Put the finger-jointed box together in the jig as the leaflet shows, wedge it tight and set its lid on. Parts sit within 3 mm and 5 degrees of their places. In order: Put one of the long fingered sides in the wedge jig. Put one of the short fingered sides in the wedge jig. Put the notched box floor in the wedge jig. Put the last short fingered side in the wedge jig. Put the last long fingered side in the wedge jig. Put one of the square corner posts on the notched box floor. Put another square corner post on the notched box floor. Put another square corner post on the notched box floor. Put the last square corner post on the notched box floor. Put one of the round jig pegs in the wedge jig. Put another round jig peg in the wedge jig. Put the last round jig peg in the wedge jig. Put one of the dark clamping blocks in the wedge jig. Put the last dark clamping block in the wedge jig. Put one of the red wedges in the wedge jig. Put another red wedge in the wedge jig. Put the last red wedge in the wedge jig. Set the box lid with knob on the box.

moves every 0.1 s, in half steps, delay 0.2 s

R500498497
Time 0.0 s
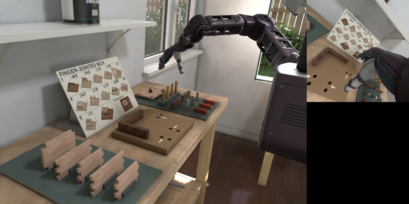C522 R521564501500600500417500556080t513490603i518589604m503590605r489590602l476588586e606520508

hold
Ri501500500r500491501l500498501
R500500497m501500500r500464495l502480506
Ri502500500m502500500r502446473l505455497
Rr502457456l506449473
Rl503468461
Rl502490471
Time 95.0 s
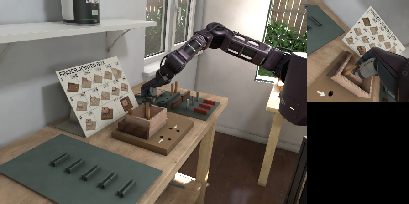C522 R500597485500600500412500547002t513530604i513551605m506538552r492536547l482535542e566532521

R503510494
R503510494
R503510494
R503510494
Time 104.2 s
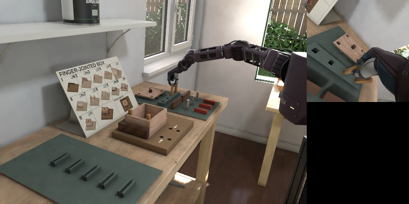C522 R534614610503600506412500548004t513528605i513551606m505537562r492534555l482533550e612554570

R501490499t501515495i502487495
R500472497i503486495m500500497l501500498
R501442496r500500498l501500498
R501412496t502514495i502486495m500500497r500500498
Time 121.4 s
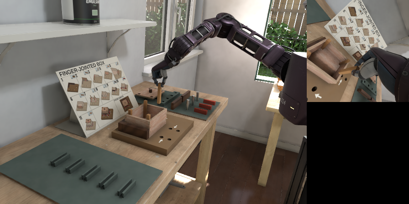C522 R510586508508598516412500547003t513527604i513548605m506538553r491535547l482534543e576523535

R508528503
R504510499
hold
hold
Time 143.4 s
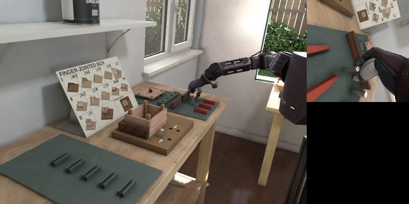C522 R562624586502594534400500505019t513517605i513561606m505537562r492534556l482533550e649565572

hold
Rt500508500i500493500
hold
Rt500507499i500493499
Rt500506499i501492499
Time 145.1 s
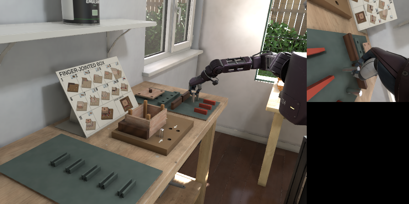C522 R562614585501594534400500505004t513527604i513550605m505537556r492534551l482533546e651565571

R469454410500492500500t502514496m500500498r500500498l500501498
R462478395501492499500
R459492386501492499500
R461498385500490500500m500501498r499501499l500501499
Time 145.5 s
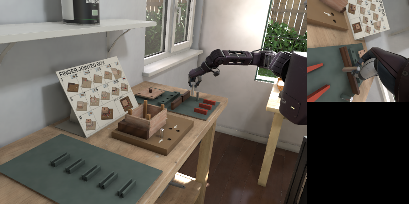C522 R557604570500594534400500501004t513527604i513550605m506537554r492534549l482534544e645562573

R461500382500490500500
R461498385500490500500
R461498385499490499500
R461496385497490500500r500501499e394462477
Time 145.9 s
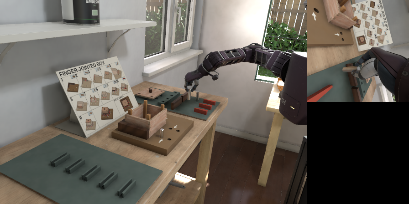C522 R549603548498594535400500495004t513527604i513550605m506538552r491535548l482535543e628556573

R459498386500490500500
R458498388500488500500
R454500386500484500500
R454500389499482501500
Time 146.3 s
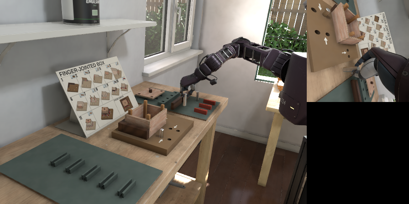C522 R541603527496594535401500488004t513527604i513550605m506538552r491535547l482535543e606548568

R452504393499480501500e409478441
R453508400499480501500
R459524420500484500500
R468544447500490500500
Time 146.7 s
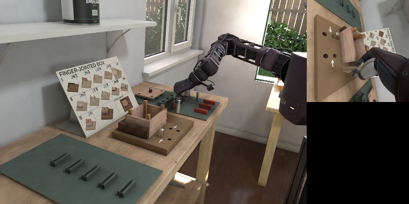C522 R532604508492594534403500477004t513527604i513550605m506538552r491535547l482535543e591545559

R476556473
R485552490499498501500
R490538496
hold
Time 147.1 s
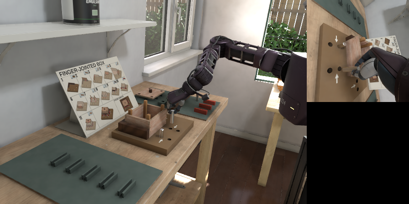C522 R525613499491594533404501471004t513527604i513550605m506538552r491535547l482535543e579549549

hold
hold
hold
hold
hold
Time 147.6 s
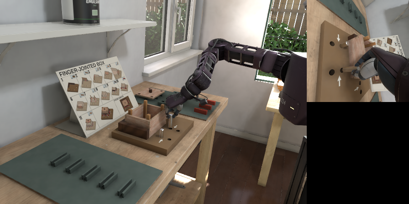C522 R525616499490594533404500471004t513527604i513550605m506538552r491535547l482535543e578550549

hold
R504498499
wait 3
R501500499
R501504499501500501500
R504508499
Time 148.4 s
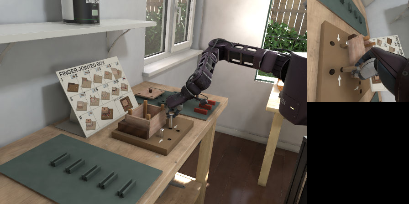C522 R525616499490594533404500471004t513527604i513550605m506538552r491535547l482535543e579550549

R504512499501500501500
R503512497
R501512499
R501512499
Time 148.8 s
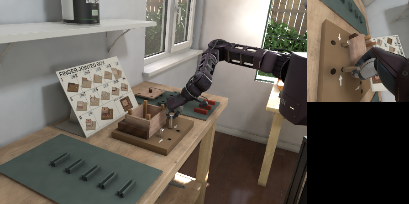C522 R525618499489594533404499471004t513527604i513550605m506538552r491535547l482535543e579551549

R501512499e497498497
R503510497e497500497
R503508497
R501510499
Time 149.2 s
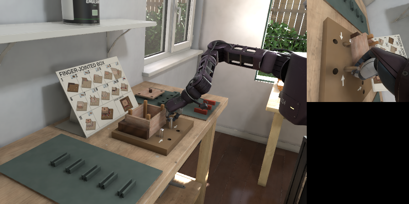C522 R525620499489594533404499471004t513527604i513550605m506538552r491535547l482535543e578552549

R501510499
R501510499
R501510499
R501510499t503513495r500501500
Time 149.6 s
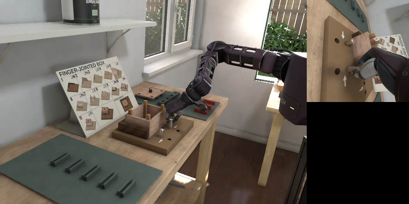C522 R525622499489594533404499471004t513527604i513550605m506538552r491535547l482535543e578553548

hold
hold
R503500497
hold
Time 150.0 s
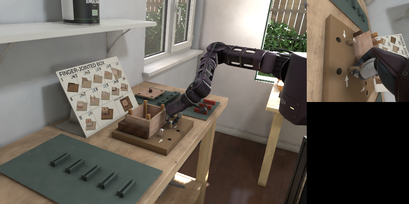C522 R525624499489594533404499471004t514527604i513550605m506538552r492536547l482535543e577554548

hold
R501500499
hold
R501502499
hold
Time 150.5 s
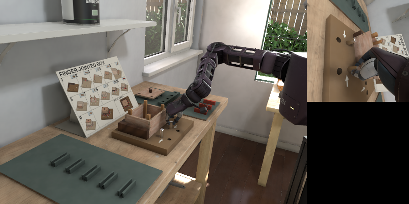C522 R525624499489594533404499471004t514527604i513550605m506538552r492536547l482535543e577554548

hold
R501498499
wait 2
Rt500513496
R501500499
hold
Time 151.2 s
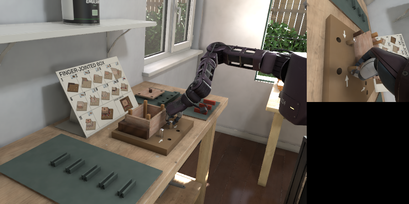C522 R525624499489594533404499471004t514527604i513550605m506538552r492536547l482535543e577554548

Rt500508498i501492498
Rt500501500i500499500
Rt501498500i500502500
Rt501496500i500503500
Rt500495500i500506500m500500501r500499501l500499501
Rt499495500i499506500m500497503r500500503
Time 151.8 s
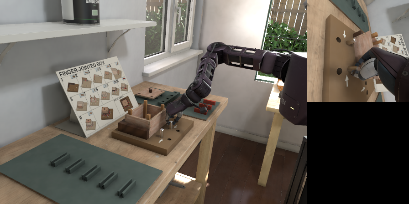C522 R525624499489594533404499471006t513526604i513552605m506538552r492536547l482535543e577554548

Rt499497500i500504500m500498506r500499503l500498504
Ri500502500m500499507r500497504l500499503
R500492497r500498505l501499505
R503476497m500501503
